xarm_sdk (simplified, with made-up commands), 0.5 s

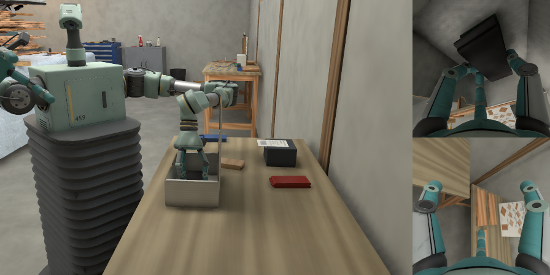R 442 -311 373, 88 14 -46, 32 -89 33, 142, tips 0 -82 147, 71 41 147, -71 41 147. L 450 141 42, 22 -25 -94, 73 68 -1, 41, tips 0 58 153, 10 -10 147, -10 -9 147. Base. Camera 1207 -497 503, -69 65 -31, 69 73 1
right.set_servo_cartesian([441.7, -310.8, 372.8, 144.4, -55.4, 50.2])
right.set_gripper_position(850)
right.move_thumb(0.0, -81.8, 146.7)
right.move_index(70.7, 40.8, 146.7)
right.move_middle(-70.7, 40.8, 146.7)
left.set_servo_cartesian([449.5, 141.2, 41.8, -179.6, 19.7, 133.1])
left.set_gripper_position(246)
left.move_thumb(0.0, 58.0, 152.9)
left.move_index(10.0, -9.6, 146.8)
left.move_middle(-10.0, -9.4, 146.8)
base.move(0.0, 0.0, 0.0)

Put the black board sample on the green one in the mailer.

right.set_servo_cartesian([441.6, -310.7, 372.9, 144.3, -55.4, 50.3])
left.set_servo_cartesian([449.5, 141.3, 41.9, -179.6, 19.7, 133.1])
left.set_gripper_position(366)
left.move_thumb(0.0, 75.3, 149.3)
left.move_index(17.7, -10.5, 146.6)
left.move_middle(-17.2, -10.4, 146.6)
